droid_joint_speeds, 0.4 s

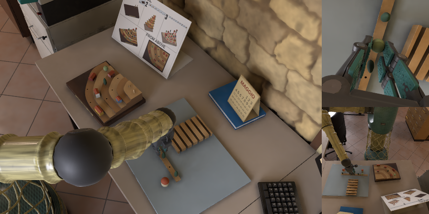R joints 117 40 26 98 -60 -40 -59, 751 -330 64, 1 13 -99, 100 -1 1, 22. Torso joints 650. Base. Camera 427 -887 1217, 30 51 -81, 86 -51 0

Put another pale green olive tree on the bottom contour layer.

[0.01, 0.01, 0.00, 0.01, 0.00, 0.00, 0.00, 1.00, 0.000, 0.000, 0.000, 0.000]
